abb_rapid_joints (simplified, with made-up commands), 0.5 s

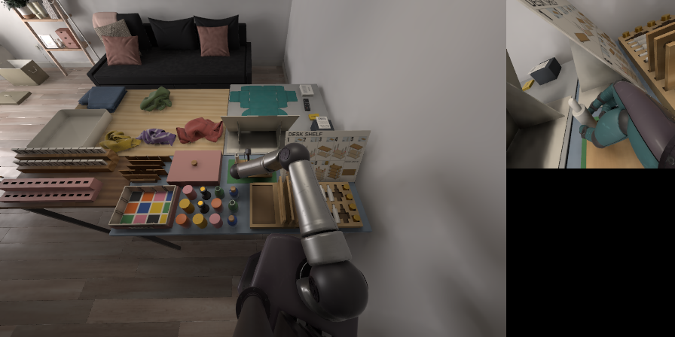R joints -31 89 37 68 67 -93 37, 571 317 68, 87 6 -50, 6 -100 0, 9, tips 15 28 124, 15 62 125, 7 44 70, -10 40 62, -21 39 56. Torso joints 797. Camera 7 183 868, 49 20 -85, 38 -92 0
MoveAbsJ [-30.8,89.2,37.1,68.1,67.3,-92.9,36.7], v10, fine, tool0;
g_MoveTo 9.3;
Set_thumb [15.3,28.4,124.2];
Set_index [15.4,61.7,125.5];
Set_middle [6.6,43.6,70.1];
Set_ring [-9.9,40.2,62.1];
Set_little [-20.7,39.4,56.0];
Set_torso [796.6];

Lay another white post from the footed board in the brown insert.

MoveAbsJ [-27.6,80.0,39.7,76.5,70.2,-95.2,34.2], v150, fine, tool0;
g_MoveTo 0.0;
Set_thumb [16.4,43.6,120.3];
Set_index [17.6,47.5,121.3];
Set_middle [6.6,43.7,65.7];
Set_ring [-9.9,40.7,57.9];
Set_little [-21.0,40.4,52.5];
